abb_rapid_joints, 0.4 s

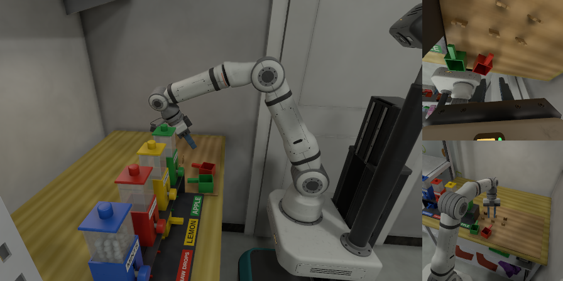R joints 6 24 88 -14 95 154, 505 -103 149, -47 -19 -86, 37 -93 0, 28. Torso joints 324. Base. Camera 376 688 549, 6 -90 -43, -100 -8 2
MoveAbsJ [6.4,23.7,88.3,-13.7,95.1,154.3], vmax, fine, tool0;
g_MoveTo 28.4;
Set_torso [324.1];
Set_base [0.0,0.0,0.0];

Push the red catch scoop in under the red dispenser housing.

MoveAbsJ [8.9,25.6,87.5,-7.8,96.3,165.9], vmax, fine, tool0;
Set_base [-0.1,0.0,0.0];
